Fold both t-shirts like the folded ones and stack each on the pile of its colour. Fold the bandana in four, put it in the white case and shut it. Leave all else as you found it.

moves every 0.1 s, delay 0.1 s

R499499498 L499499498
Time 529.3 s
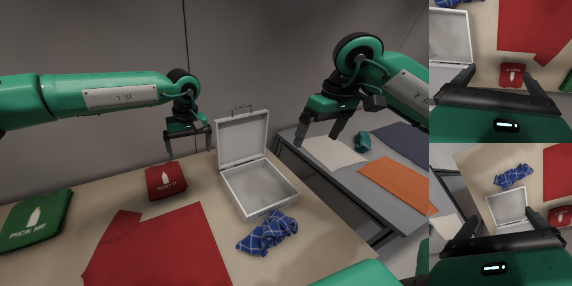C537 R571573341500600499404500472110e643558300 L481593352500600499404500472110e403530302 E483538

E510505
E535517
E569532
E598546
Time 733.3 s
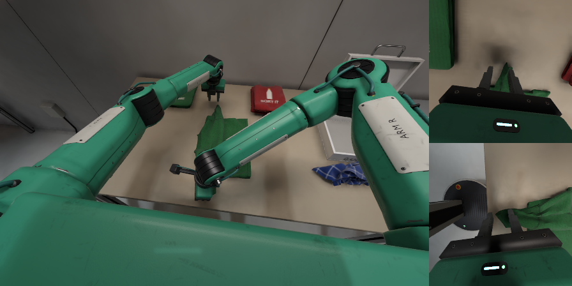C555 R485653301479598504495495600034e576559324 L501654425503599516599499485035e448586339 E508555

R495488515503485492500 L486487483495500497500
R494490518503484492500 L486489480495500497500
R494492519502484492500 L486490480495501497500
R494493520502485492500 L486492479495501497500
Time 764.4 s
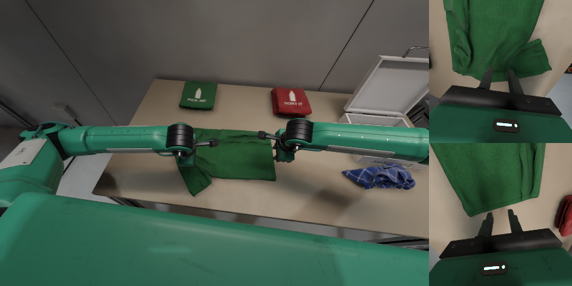C555 R563650336504597525509475596034e641570284 L479649331504597525492525404034e384599317 E508555

R497506473488500501500 L502508460488500501500
R497509474489500501500 L502512462488500501500
R497511478490500501500e499504501 L502514466490500501500
R498512481492500501500e498503502 L501513472492500501500
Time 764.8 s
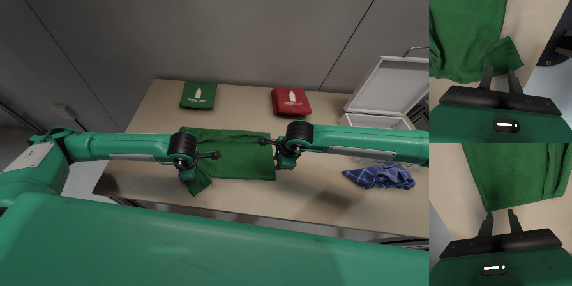C555 R562653325502600509509491599034e641570284 L480653315502600508491508401034e386603316 E508555

R499510486494500501500 L500511479494500501500
R499507490496500501500 L500509486496500501500
R499504495 L500505492
R499501498499500500500 L500501497499500500500
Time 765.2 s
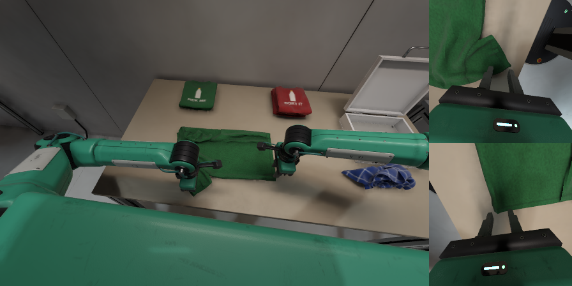C555 R561657320500600501509499600034e641571284 L480657307500600500491500400034e387607314 E508555

L500499499
hold
R500500499
R500502498 L500503499
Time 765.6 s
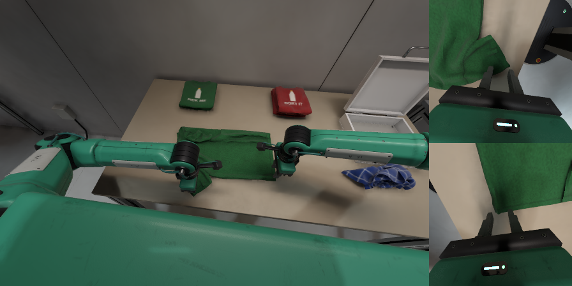C555 R561657320500600500509500600034e641572284 L480657307500600500491500400034e387607314 E508555

R500505497500500500503 L501507499
R500510497 L501512498
R500514497 L501515499
R500516497 L501517499
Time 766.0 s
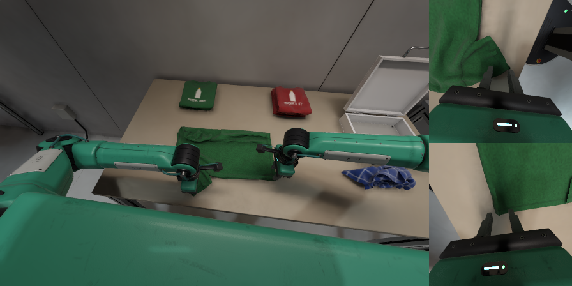C555 R561661319500600500509500600037e641573284 L480661306500600500491500400034e388608313 E508555

R499516498 L501516499
R499515498 L500514498
R500513499 L499512499
R500509499 L499508499
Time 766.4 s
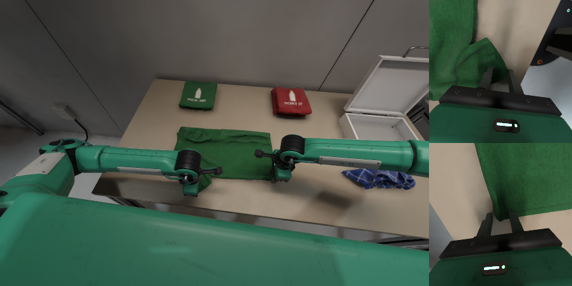C555 R561668318500600500509500600037e640577284 L481668306500600500491500400034e388611311 E508555

R500506499 L500505499
hold
hold
hold
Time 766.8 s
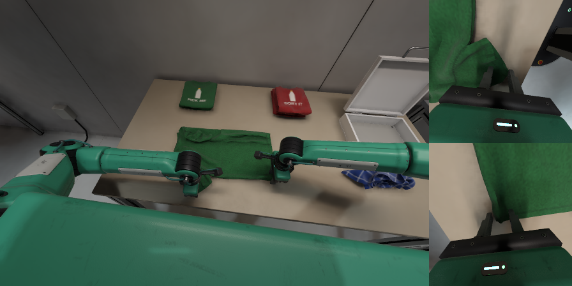C555 R561670319500600500509500600037e639579284 L481669307500600500491500400034e388612311 E508555

R500501500500500500496 L500503500500500500497
R500501501500500500491 L500503501501500500493
R500501501
R500501501499500500496 L499503502500500500495
R500501502
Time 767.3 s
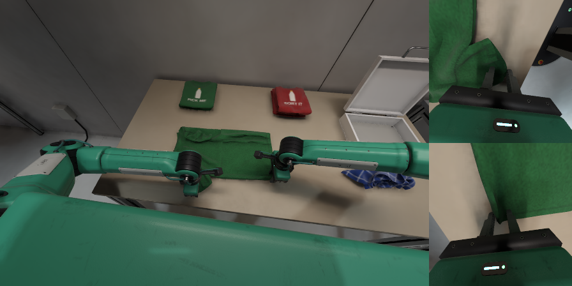C555 R561670319500600501509499600028e639579285 L481669307500600500491500400027e388612311 E508555

R500501502500500500495 L499503502500500500495
L500503502
R500502501500500500496 L500503502501500500496
L499503502
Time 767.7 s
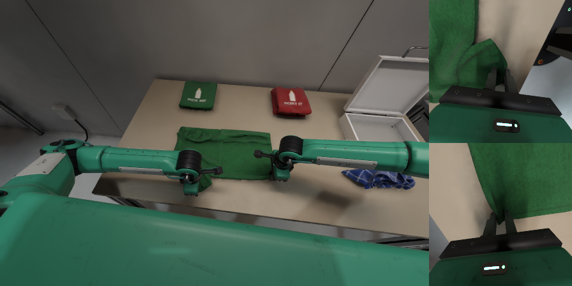C555 R561670320500600501509499600019e639578285 L481669308500600499491499400018e388611312 E508555

R500501501499500500495 L499503502500500500495
R500502502 L499503502
R500502502500500500497 L499503502501500500497
L499503502
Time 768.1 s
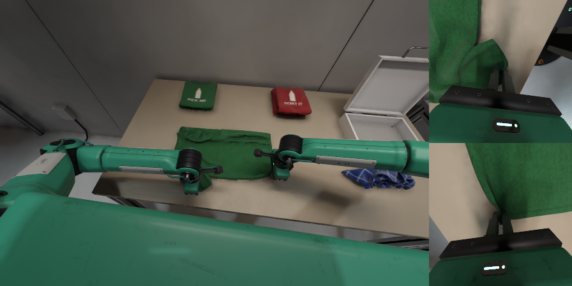C555 R561670321500600500509500600009e639578285 L481669308500600499490499400009e388611312 E508555

R500502501 L499503502
L500503502
R500502501 L500503502
hold
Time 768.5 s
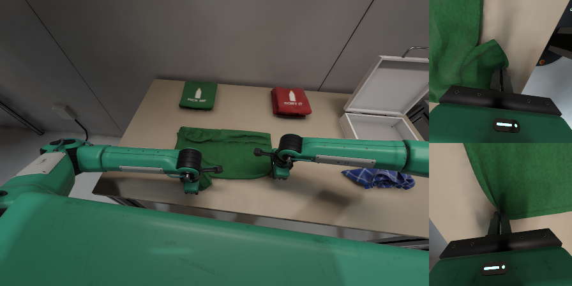C555 R561670322500600501509499600005e639578285 L481669309500600500490500400004e388611312 E508555

hold
R501502500
hold
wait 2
R500499499498500500500 L499497501498499500500
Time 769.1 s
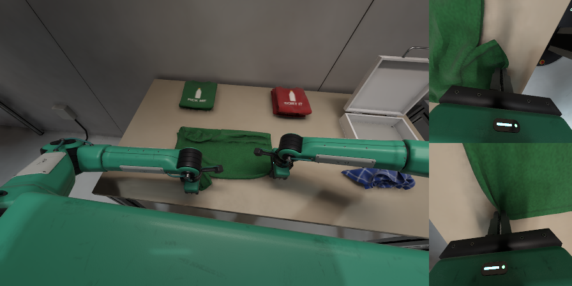C555 R561670322500600501509499600005e639578285 L481669309500600500490500400004e389611312 E508555

R500497500497500500500 L499490502497499500500
R500493501495500501500 L500481504496500500495
R500490501494500501500 L500473505494500500500
R500489501494500501500 L500471508493500501500
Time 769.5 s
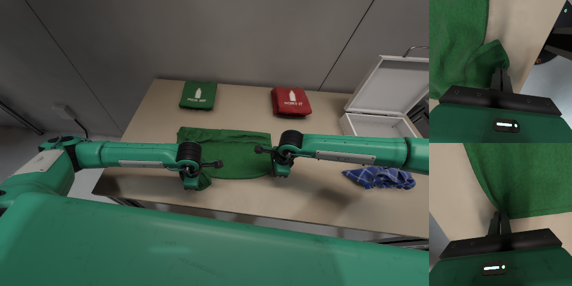C555 R561668322499600495509505599004e638578285 L481664310499600495491495401002e388609313 E508555

R500490503494500501500e496492507 L500473511493500501500
R500491505493500501500 L500476515494500501500
R500491505493500501500 L500478518494500501500
R500492505494500500500 L500480520494500501500
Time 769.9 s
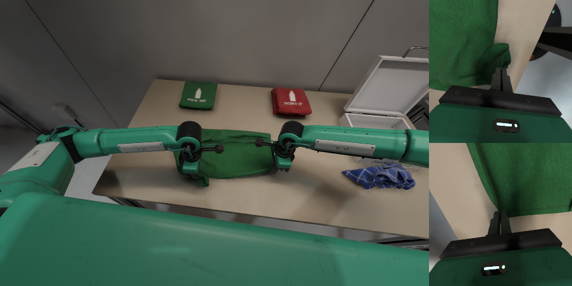C555 R561664324498599485509515599004e637575288 L481653316498599486491486401002e389604317 E508555

R500493506494500500500 L500481521494500501500
R500494506494500501500 L500484523494500501500
R501495507494500501500 L500486524494500500500
R501496507494500501500 L500489525494500500500
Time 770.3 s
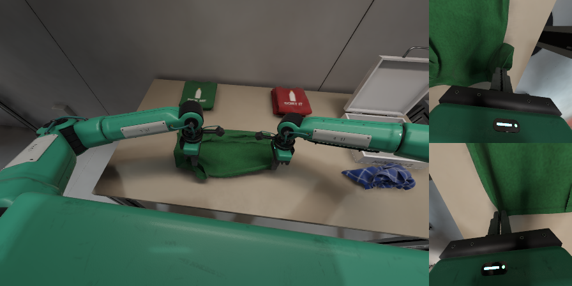C555 R562661327496597477508524597004e635574290 L481646326497597477492476403002e392600321 E508555

R501496507495500500500 L500491526494500501500
R500497508495500500500 L500494527494500501500e511486513
R501498508494500501500 L501496527495500501500e510480515
R501499508494500501500 L500498527495500501500e512485513
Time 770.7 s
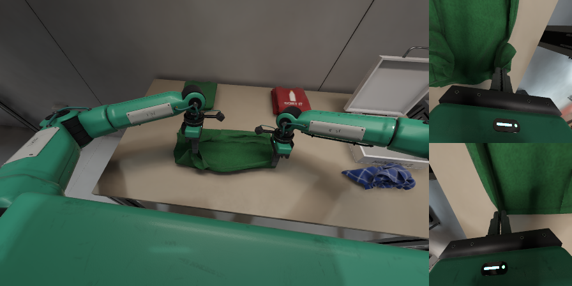C555 R562660331496595469508532594004e633574293 L482643337495595468492468406002e395595325 E508555

R501499507494500501500 L500500527494500501500e514493510
R500500507494500501500 L500502527494500501500
R500500507494500500500 L500504526494500501500e517493510
R500501507494500500500 L500507525494500500500e518489511
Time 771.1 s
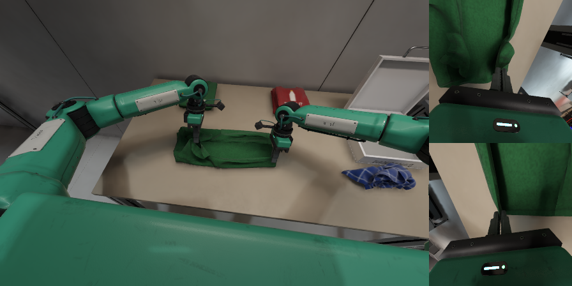C555 R562660334494591460508540591004e629575296 L482643349494591459492459409002e401591330 E508555

R501502507494500501500 L500510525495500500500e520493510
R500504507494500501500 L500513523494500501500
R500504506493500501500 L500516521494500501500
R500505505493500501500 L500519518493500501500
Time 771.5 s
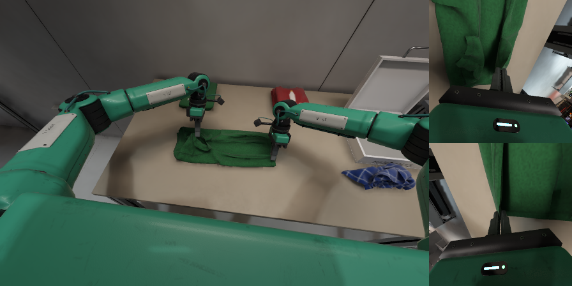C555 R563662337493587452507549587004e625577299 L482648360493587451493450414002e408588334 E508555

R501506504493500501500 L500521515493500501500
R500506502493500501500 L500521510494500501500
R500505501494500500500 L500519506495500501500
R499504500496500500500 L499515503496500501500
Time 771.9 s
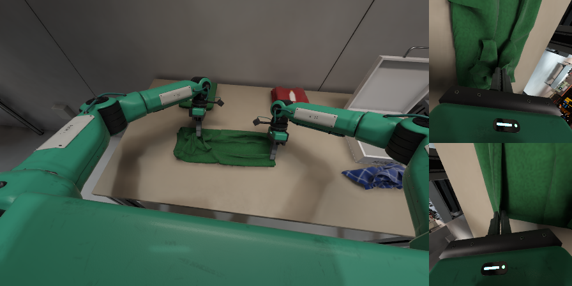C555 R563664339491581442506558581004e620581302 L483657366492581442494442419002e419592335 E508555

R500503499497500500500 L499511501497500501500
L500505499
hold
R500499499500500500500
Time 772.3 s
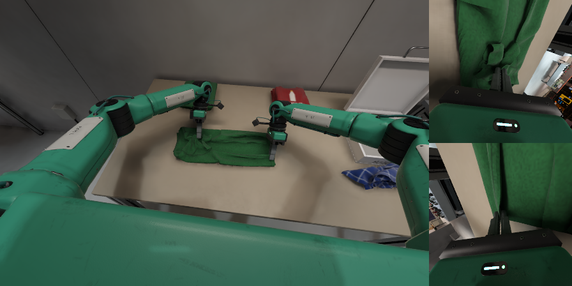C555 R563666339491579439506561579004e617583303 L483662367491579439494439421002e424594335 E508555

hold
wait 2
R499500500 L500500501
R499500501 L500500503
R500500503 L500500505499500499500
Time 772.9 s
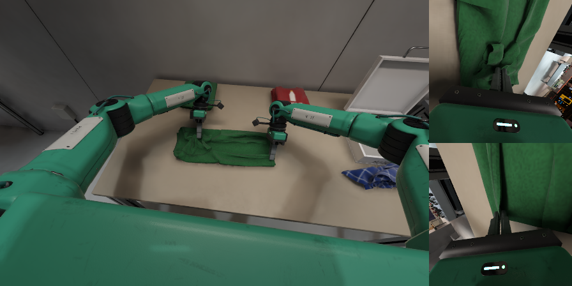C555 R563666339491579439506561579004e617583303 L483662367491579439494439421002e424594335 E508555

R500500504 L500500506
R500500504 L501500506
R500500503 L501500506500501500500
R500500502 L500500504
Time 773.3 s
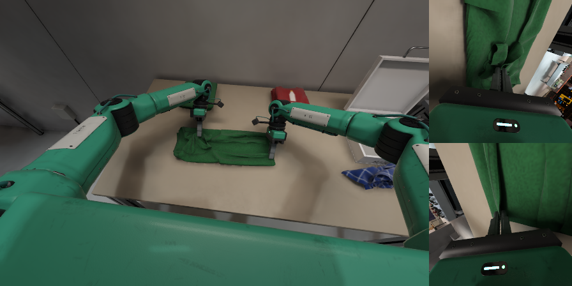C555 R563666341491579439506561579004e615583304 L483662370492579439494438422002e428594336 E508555

L500500502
R500499500499500500500
hold
R499499499500500500500 L499499499
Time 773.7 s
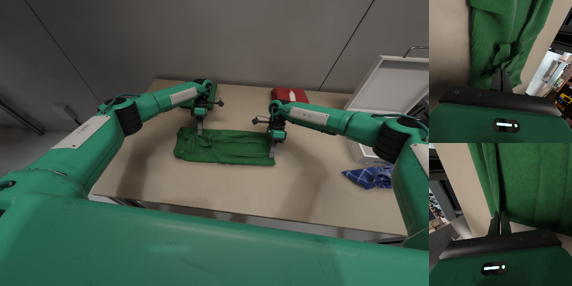C555 R563667342491579439506562578004e614584305 L483662372491578439493438422002e430593336 E508555

hold
R500499499
hold
R500499499500500500510 L500499499500500500511
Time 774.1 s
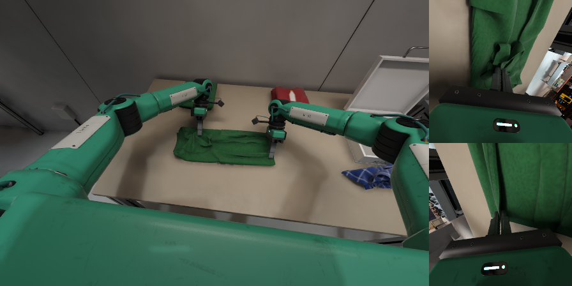C555 R563667342491579439506562578004e614584305 L483662372491579439493438422002e430593336 E508555

R500498500 L500498500
R500495503501500500523 L500496502501500500517
R501487512502499500500 L502489512502499501500
R503481520505498501505 L505482521505497502505
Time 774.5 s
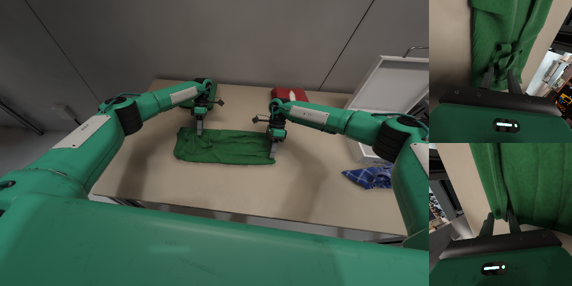C555 R563665344491579439506561579031e614583305 L483662373491579439493439421031e430593336 E508555

R503477519509495502500 L510477522508494503500
R503478512512493503500 L512477516511491504500
R501482503512490504500 L516478508511489505500
R501485497512488505503 L518482502510488505500
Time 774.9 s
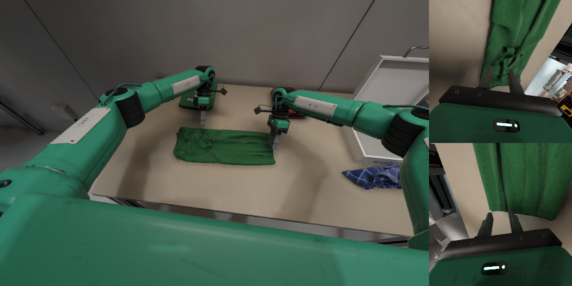C555 R564657350493586450497550586036e616577305 L488653381493586449505449414036e433587338 E508555

R501489494511486505500 L521487499509488505500
R501491494511486505500 L522490499508488505503
R501493493510485505500 L523490498507487505500
R501494493509485505500e512491492 L524491498507487505500
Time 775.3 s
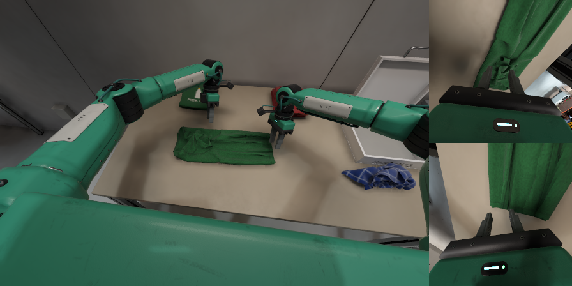C555 R565652349495593464476534591039e624573301 L497648382494591459524461411039e433584339 E508555

R500494492509484504500e510493493 L524492497507487505500
R500495492508484504500 L525494496506487504500
R500496492508484504500 L526494496506486503500
R501497493507484503500 L527495496507485504500
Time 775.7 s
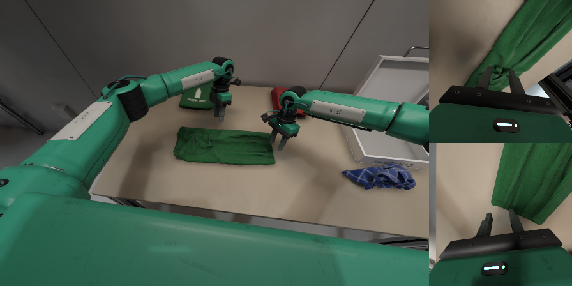C555 R565650346496597475453521586039e629570296 L508645381495594466544472415039e437582340 E508555

R499497493507483502500 L528496495507485504500
R499498493507483502500 L528498495507484503500
R498499493506483502500 L529500495507484503500
R498500493505483502500 L530501495507483503500
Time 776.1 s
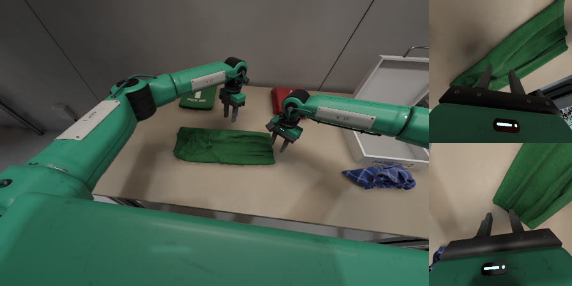C555 R565650343498599484432510573039e633569293 L520644379497597475564483425039e443581340 E508555

R497501494505483501500 L532503494507483502500
R497502494505483501500 L532505495507483502500
R497502494505483501500 L532506495506483502500
R496502494505483501500 L533507494506483501500
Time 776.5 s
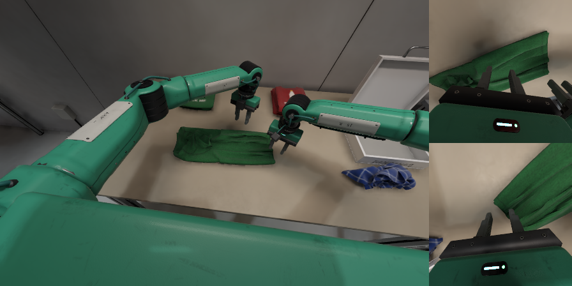C555 R564651341499600491416504554039e635569291 L534646377498599484581493442039e453581339 E508555

R495503494504484500500 L533508494506482501500
R495505494503484500500e498500502 L533509494506482501500
R495506494503484500500e498499502 L534511494506482501500
R495505494503484500500 L534512494505483500500
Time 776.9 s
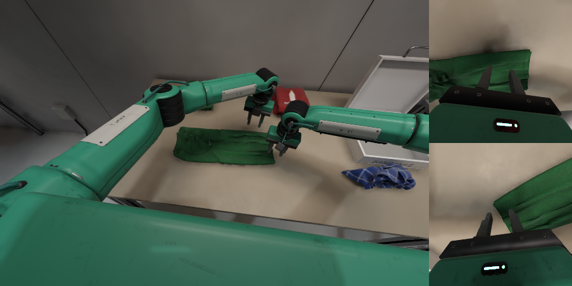C555 R563653339499600496405500532039e636569290 L548650375499600492594498465039e465582336 E508555

R495505495502486500500 L531511494505485500500
R496505495502488500500 L526510495504487500500
R496504497501491499500 L519508496503490499500
R497502498501494499500 L512505497502493499500
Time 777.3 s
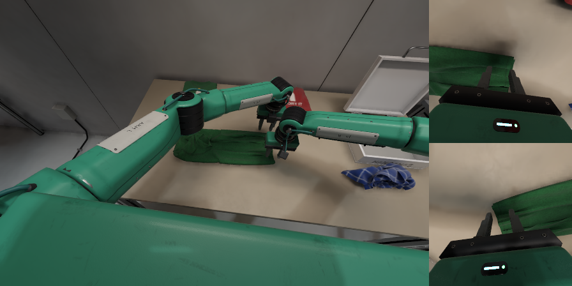C555 R561656337500600500401500513039e635570290 L561655373500600498599500486039e479584330 E508555

R497501499500497500500 L505502498
L501499499501499500500
R500499499
hold
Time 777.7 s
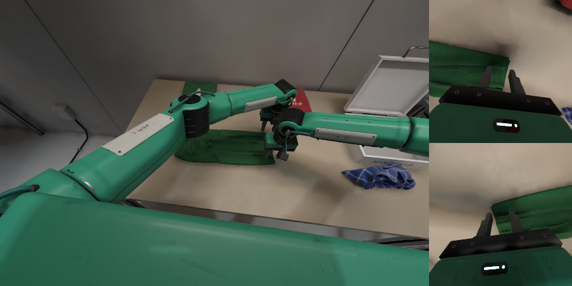C555 R561657337500600499400500509039e635570290 L564656373500600499600500490039e483584328 E508555

hold
hold
L497499499
hold
hold
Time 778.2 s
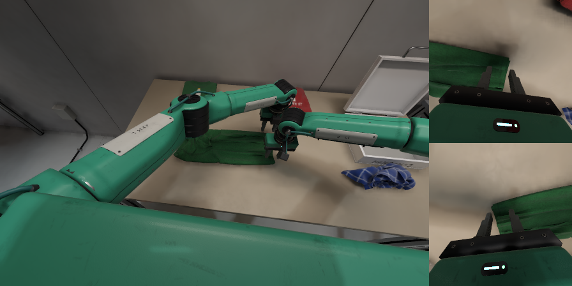C555 R561657337500600499400500509039e635570290 L564656373500600499600500490039e483584328 E508555

hold
R499502500 L499502499
R500507501 L499507499
R500512502 L499512499
R501515503501500499500 L499516500501499500500
